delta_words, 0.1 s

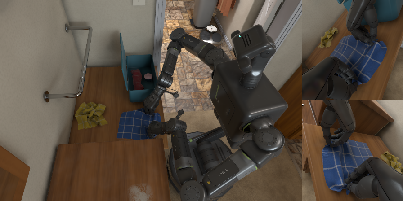R 39 1002 664, -1 100 -2, -71 -2 -70, 0, tips 14 43 124, 24 51 126, 4 51 126, -13 49 122, -28 51 110. L 63 1005 527, 0 100 1, 87 1 -49, 0, tips 16 -44 121, 21 -57 126, 4 -54 125, -13 -50 122, -28 -52 110. Base. Camera 1021, 3 80 60, 100 -3 0

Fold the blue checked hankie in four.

R right 1 down 1 away 1 open 44t501471501i498531501m499532501r498537501l499532501 L right 1 open 34t499527503i500482500m500480501r499476501l499476501 B500500500
